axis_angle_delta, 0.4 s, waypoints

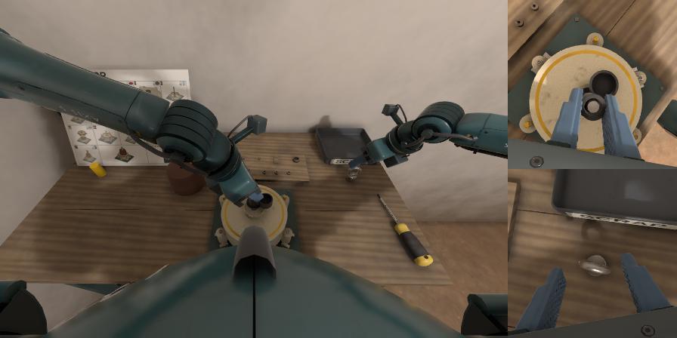R 489 -319 91, 38 13 -91, 34 -94 1, 56. L 338 0 156, 19 -39 -90, -90 -44 0, 21. Base. Head 0 49. Camera 107 0 490, 66 0 -75, 0 -100 0

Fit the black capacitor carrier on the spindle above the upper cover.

right position: 0.0 0.0 0.0
left position: 0.2 0.1 -2.2; rotation: 0.67 -0.72 -0.16 0.5; gripper: 0.0
base: 0.0 0.0 0.0
